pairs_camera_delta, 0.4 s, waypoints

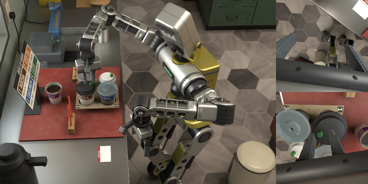R -234 -56 1845, -3 73 69, -95 20 -25, 29. L 9 200 1525, -3 71 70, -40 -65 65, 110. Base. Camera 1461, 3 -71 -70

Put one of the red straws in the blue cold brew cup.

R: position x=-41 y=+31 z=-75 rotation rx=-3.6 ry=+5.6 rz=+4.2 grip=-20 | L: position x=+0 y=+1 z=+0 | base forward=+0 left=+0 turn_left=+0.0
